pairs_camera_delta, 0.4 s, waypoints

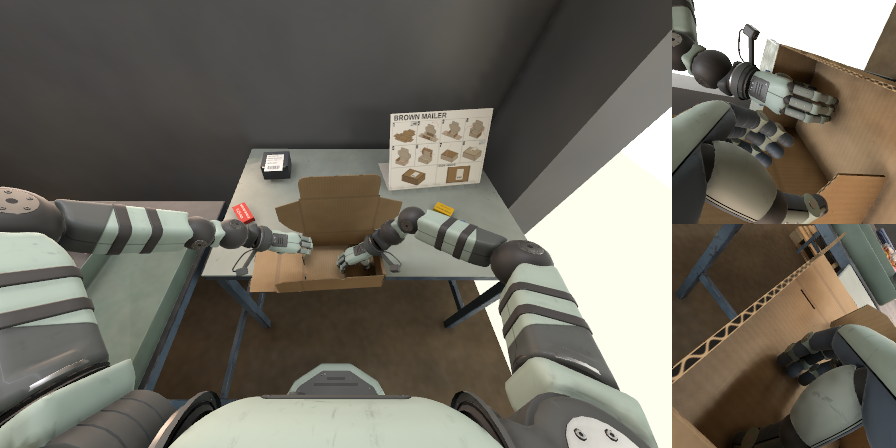R 58 147 736, -1 61 79, -100 7 -7, 62, tips 14 0 104, 18 75 105, 4 74 105, -11 77 102. L -112 79 661, 19 27 94, -98 3 19, 47, tips 13 -10 105, 17 -69 106, 3 -69 105, -11 -70 102. Base. Head 0 52. Camera 1464, 0 -62 -79

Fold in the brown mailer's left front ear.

R: position x=+4 y=+11 z=+11 rotation rx=-0.6 ry=+0.5 rz=-0.1 grip=-2 thumb thumb_x=-1 thumb_y=+3 thumb_z=+1 index index_x=+0 index_y=+1 index_z=+0 middle middle_x=-1 middle_y=+2 middle_z=+1 ring ring_x=+0 ring_y=+0 ring_z=+0 | L: position x=-15 y=+20 z=-21 rotation rx=-4.6 ry=-3.3 rz=-16.3 grip=+2 thumb thumb_x=+0 thumb_y=+1 thumb_z=+0 index index_x=+0 index_y=-1 index_z=+0 middle middle_x=+0 middle_y=-1 middle_z=+0 ring ring_x=+0 ring_y=-1 ring_z=+0 | base forward=+0 left=+0 turn_left=+0.0
